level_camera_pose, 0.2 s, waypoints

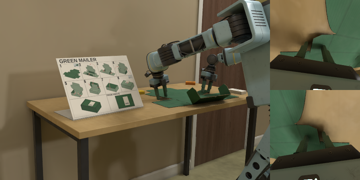R 474 359 1951, -21 97 -13, 80 24 55, 46. L 166 358 1747, 22 97 14, 81 -25 53, 47. Base. Camera 379, 0 18 98, 100 -1 0
R618590738479597487580524555046 L542590687522597514581475553047 B500500500

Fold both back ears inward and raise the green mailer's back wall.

R614584735463590476574544551046 L546584690538589524574455549046
